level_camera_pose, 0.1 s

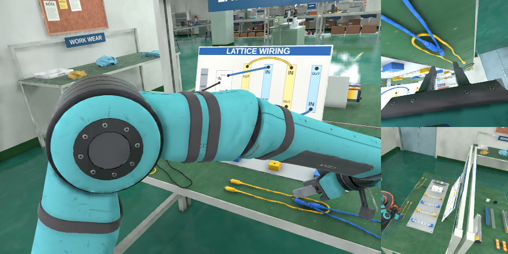R 261 454 602, -51 63 58, -75 0 -66, 41. Camera 503, -3 39 92, 100 9 0
R565613400449563558425500434041

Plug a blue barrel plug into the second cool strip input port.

R565615401448563558425500434041
